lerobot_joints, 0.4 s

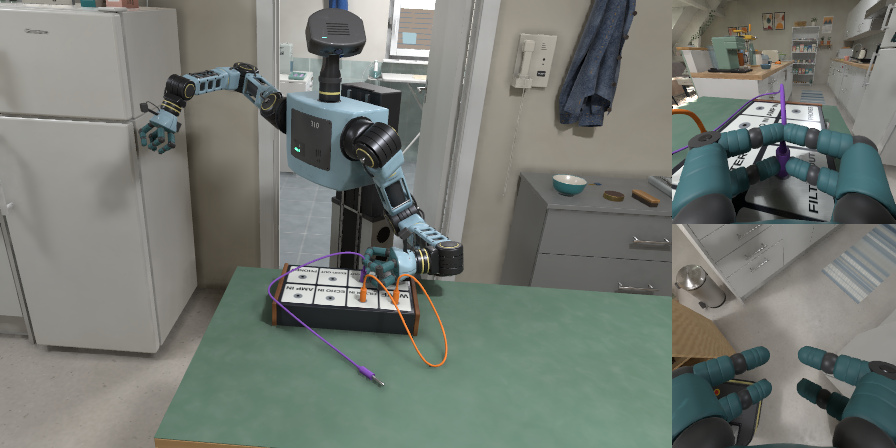R joints 40 107 -33 128 93 -58 113, 446 -375 1069, 54 8 -84, 14 -99 0, 24, tips 19 -20 109, 19 20 109, -19 20 109, -19 -20 109. L joints -33 -9 71 121 112 -95 8, 242 382 953, 86 -50 -11, -51 -86 -1, 0, tips 19 5 107, 19 -5 107, -19 -11 107, -19 10 107. Torso joints 699. Base. Camera 943 1149 1534, -58 -71 -41, -79 62 5
{"right_j1.pos": 40.3, "right_j2.pos": 106.8, "right_j3.pos": -32.8, "right_j4.pos": 127.5, "right_j5.pos": 93.0, "right_j6.pos": -58.1, "right_j7.pos": 113.1, "right_grip.pos": 21, "right_thumb_x.pos": 18.5, "right_thumb_y.pos": -19.8, "right_thumb_z.pos": 109.2, "right_index_x.pos": 18.6, "right_index_y.pos": 19.9, "right_index_z.pos": 109.0, "right_middle_x.pos": -18.6, "right_middle_y.pos": 20.1, "right_middle_z.pos": 109.4, "right_ring_x.pos": -18.6, "right_ring_y.pos": -19.8, "right_ring_z.pos": 109.2, "left_j1.pos": -32.5, "left_j2.pos": -9.2, "left_j3.pos": 70.5, "left_j4.pos": 120.6, "left_j5.pos": 112.5, "left_j6.pos": -94.7, "left_j7.pos": 8.4, "left_grip.pos": 0, "left_thumb_x.pos": 18.6, "left_thumb_y.pos": 4.9, "left_thumb_z.pos": 107.0, "left_index_x.pos": 18.6, "left_index_y.pos": -5.1, "left_index_z.pos": 107.5, "left_middle_x.pos": -18.6, "left_middle_y.pos": -10.9, "left_middle_z.pos": 107.1, "left_ring_x.pos": -18.6, "left_ring_y.pos": 9.5, "left_ring_z.pos": 106.7, "t1.pos": 698.9, "forward.pos": 0.0, "left.pos": 0.0, "turn_left.pos": 0.0}

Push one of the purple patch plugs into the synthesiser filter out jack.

{"right_j1.pos": 40.4, "right_j2.pos": 106.8, "right_j3.pos": -32.9, "right_j4.pos": 127.2, "right_j5.pos": 93.3, "right_j6.pos": -58.0, "right_j7.pos": 112.7, "right_grip.pos": 21, "right_thumb_x.pos": 18.5, "right_thumb_y.pos": -20.3, "right_thumb_z.pos": 109.6, "right_index_x.pos": 18.6, "right_index_y.pos": 20.2, "right_index_z.pos": 109.1, "right_middle_x.pos": -18.6, "right_middle_y.pos": 20.0, "right_middle_z.pos": 109.5, "right_ring_x.pos": -18.6, "right_ring_y.pos": -20.2, "right_ring_z.pos": 109.6, "left_j1.pos": -32.5, "left_j2.pos": -9.6, "left_j3.pos": 70.7, "left_j4.pos": 121.6, "left_j5.pos": 113.0, "left_j6.pos": -94.4, "left_j7.pos": 9.7, "left_grip.pos": 0, "left_thumb_x.pos": 18.6, "left_thumb_y.pos": -5.1, "left_thumb_z.pos": 99.0, "left_index_x.pos": 18.6, "left_index_y.pos": 10.7, "left_index_z.pos": 93.3, "left_middle_x.pos": -18.6, "left_middle_y.pos": 5.0, "left_middle_z.pos": 94.0, "left_ring_x.pos": -18.6, "left_ring_y.pos": -6.0, "left_ring_z.pos": 93.0, "t1.pos": 698.3, "forward.pos": 0.0, "left.pos": 0.0, "turn_left.pos": 0.0}
